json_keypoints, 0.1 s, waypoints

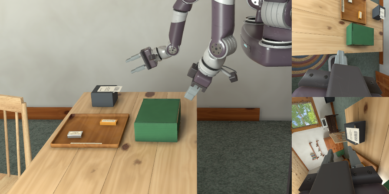R 638 -301 981, 92 -2 -38, -38 1 -92, 48. L 360 288 1053, 43 -36 -83, -20 -93 30, 0. Base. Camera 373 1487 1520, 10 -93 -36, -99 -9 -5
{"right": {"points": [527.0, -298.3, 1027.2, 650.8, -301.5, 1012.7, 624.8, -300.7, 949.8]}, "left": {"points": [308.3, 331.4, 1152.2, 358.2, 279.1, 1055.9, 362.1, 297.8, 1049.9]}, "base": [0.0, 0.0, 0.000]}

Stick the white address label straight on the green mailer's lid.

{"right": {"points": [526.5, -299.0, 1026.6, 650.4, -301.6, 1012.1, 624.3, -301.4, 949.2]}, "left": {"points": [308.4, 330.3, 1152.0, 358.3, 277.7, 1055.8, 362.4, 296.8, 1049.6]}, "base": [-0.2, -0.3, 0.000]}
